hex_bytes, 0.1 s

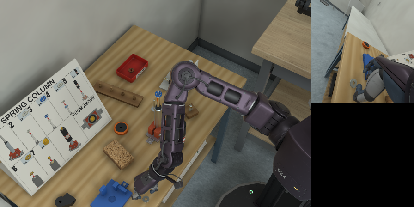R -33 1246 525, 0 100 0, -91 0 -42, 20, tips 13 17 90, 14 61 91, 5 37 62, -8 34 56, -18 33 50. Base. Camera 1283, 0 80 59, 100 0 0

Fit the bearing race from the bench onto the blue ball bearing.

808801813800800800C14800800800800800800800800800800800800800800800800800800
